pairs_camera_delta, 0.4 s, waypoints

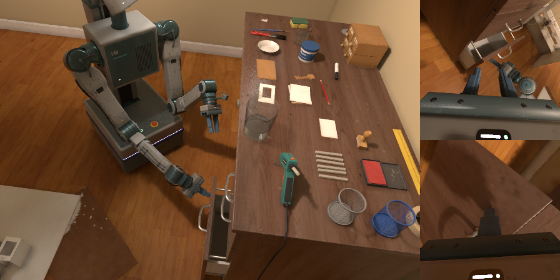R -12 268 1420, 73 53 43, 60 -80 -3, 0. L 20 -46 1373, 15 99 4, -62 12 -78, 33. Camera 1583, 7 -63 -77

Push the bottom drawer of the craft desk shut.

R: position x=+73 y=+10 z=-1 rotation rx=+0.0 ry=+0.2 rz=-0.3 grip=+1 | L: position x=+0 y=+1 z=+0 rotation rx=+0.6 ry=+0.0 rz=+0.1
